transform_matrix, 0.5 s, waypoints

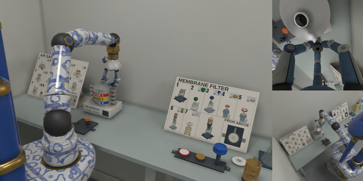R 540 170 197, 1 1 -100, 77 -64 0, 22, tips 0 -19 146, 17 9 146, -17 9 145. Base. Camera -411 -763 724, 72 58 -39, 64 -77 4
matrix: 0.639 0.769 0.012 0.540 0.769 -0.639 0.008 0.170 0.014 0.004 -1.000 0.197; gripper: 0.022; thumb: 0.000 -0.019 0.146; index: 0.017 0.009 0.146; middle: -0.017 0.009 0.145
base: 0.000 0.000 0.000

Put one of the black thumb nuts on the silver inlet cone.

matrix: 0.972 -0.234 0.013 0.540 -0.235 -0.972 0.009 0.170 0.011 -0.012 -1.000 0.198; gripper: 0.007; thumb: 0.000 -0.008 0.141; index: 0.003 0.003 0.139; middle: -0.004 0.000 0.138
